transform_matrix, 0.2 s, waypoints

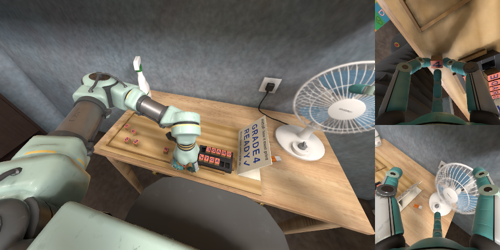R 448 -314 388, 84 36 -41, 33 -93 -15, 142, tips 0 -82 147, 71 41 147, -71 41 147. L 344 97 36, 0 0 -100, 100 3 0, 22, tips 0 19 147, 18 -12 146, -14 -8 145. Base. Head 16 47. Camera 101 21 547, 66 19 -73, 28 -96 0
right matrix: 0.431 0.333 0.839 0.448 0.013 -0.932 0.363 -0.314 0.902 -0.146 -0.406 0.388; gripper: 0.142; thumb: 0.000 -0.082 0.147; index: 0.071 0.041 0.147; middle: -0.071 0.041 0.147
left matrix: -0.027 1.000 -0.001 0.344 1.000 0.027 0.001 0.097 0.001 -0.001 -1.000 0.036; gripper: 0.022; thumb: 0.000 0.019 0.147; index: 0.018 -0.012 0.146; middle: -0.014 -0.008 0.145
base: 0.000 0.000 0.000
head: 0.285 0.815

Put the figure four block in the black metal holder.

left matrix: 0.025 1.000 -0.002 0.346 1.000 -0.025 0.002 0.097 0.002 -0.002 -1.000 0.056; gripper: 0.006; thumb: 0.000 0.015 0.145; index: 0.014 -0.007 0.144; middle: -0.013 -0.008 0.144
